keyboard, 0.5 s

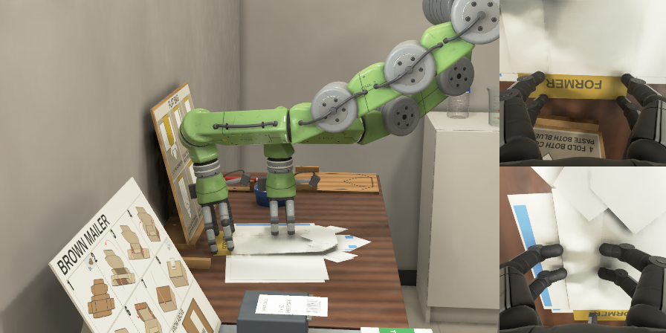R 77 611 1857, 5 100 2, -1 2 -100, 43, tips 18 -31 131, 18 28 130, -18 28 130, -18 -30 131. L -61 598 1782, 20 98 0, 1 0 -100, 104, tips 18 60 147, 18 -60 147, -18 -61 146, -18 61 147. Base. Camera 617, 0 24 97, 100 0 0

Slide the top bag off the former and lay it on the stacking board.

R> d8 r1 x15 L> f1
